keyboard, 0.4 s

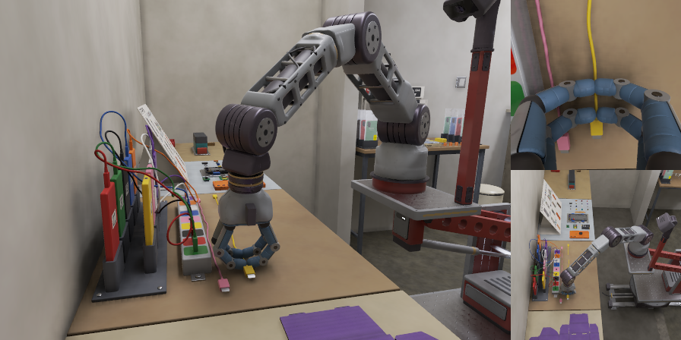R -20 306 611, -2 99 11, 97 0 23, 0, tips 18 -6 131, 18 5 132, -18 8 130, -18 -8 129. Base. Camera 310, 0 21 98, 100 0 0

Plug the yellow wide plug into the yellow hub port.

> a12 r77 w36 i9 q13 j15
